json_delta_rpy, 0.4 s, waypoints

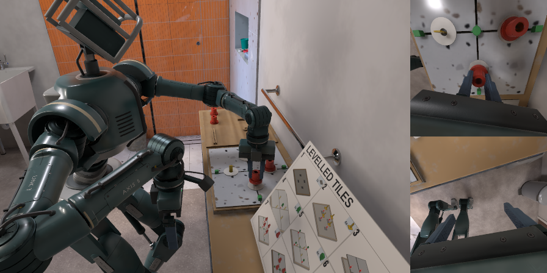R 319 -286 129, -1 0 -100, 16 -99 0, 110. L 515 20 71, 0 -1 -100, 100 -6 0, 25. Base. Camera 494 -786 635, -16 87 -46, 99 15 -5

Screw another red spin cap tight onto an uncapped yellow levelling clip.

{"right": {"position": {"x": 0.0, "y": 0.1, "z": 0.0}}, "left": {"position": {"x": -0.1, "y": 0.5, "z": -9.5}, "grip": 0.15}, "base": {"forward": 0.0, "left": -0.1, "turn_left": 0.0}}
